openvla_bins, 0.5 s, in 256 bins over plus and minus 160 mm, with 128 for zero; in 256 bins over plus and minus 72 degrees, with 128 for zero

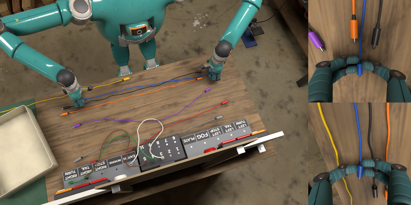R -367 -15 1190, -2 36 93, 19 92 -35, 7, tips 0 -12 127, 12 12 128, -12 12 128. L 297 -148 1245, -1 35 94, -24 -91 34, 6, tips 0 13 129, 12 -9 130, -12 -11 130. Base. Camera 1110, 1 -35 -94

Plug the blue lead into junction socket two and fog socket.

132 123 105 128 134 127 0 128 138 122 128 120 124 128 119 123 128 122 106 127 126 128 0 128 119 121 128 136 123 128 136 123 128 128 128
